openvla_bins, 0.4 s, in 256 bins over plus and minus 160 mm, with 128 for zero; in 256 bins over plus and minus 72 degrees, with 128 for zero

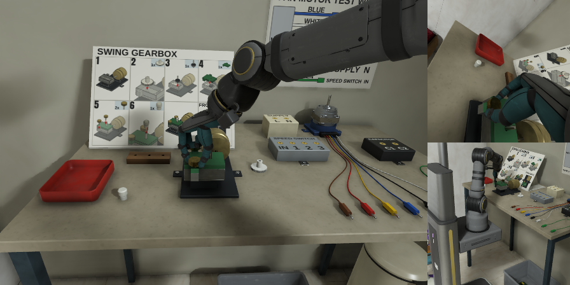R -37 35 488, -3 90 42, -87 -23 43, 10, tips 14 25 104, 12 56 105, 6 38 53. Base. Camera 1179, 4 -90 -42

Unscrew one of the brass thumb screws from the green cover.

128 128 128 132 50 92 0 128 128 128 128 128 128 128 128 128 128 128 128
